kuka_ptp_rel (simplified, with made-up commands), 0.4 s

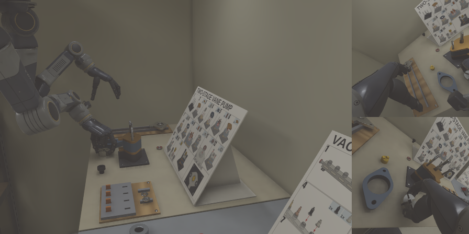R joints -50 29 -37 58 -20 -90 102, 331 155 871, 0 0 -100, 95 -33 0, 38, tips 15 20 124, 24 73 125, 5 74 125, -10 42 56, -22 42 51. L joints 31 0 13 125 25 -96 -34, 350 343 1053, 0 -1 -100, -100 0 0, 96, tips 15 9 124, 21 -102 126, 4 -102 125, -12 -103 122, -28 -100 104. Torso joints 751. Base. Camera 383 -959 1308, 21 94 -27, 97 -22 -2

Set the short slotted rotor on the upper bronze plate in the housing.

R: PTP_REL {A1 3.28, A2 1.35, A3 -1.66, A4 12.13, A5 0.86, A6 -10.59, A7 -6.31}
R: GRIP(23.4)
L: PTP_REL {A1 0.00, A2 0.08, A3 0.00, A4 0.06, A5 -0.01, A6 -0.13, A7 0.05}
L: GRIP(95.1)
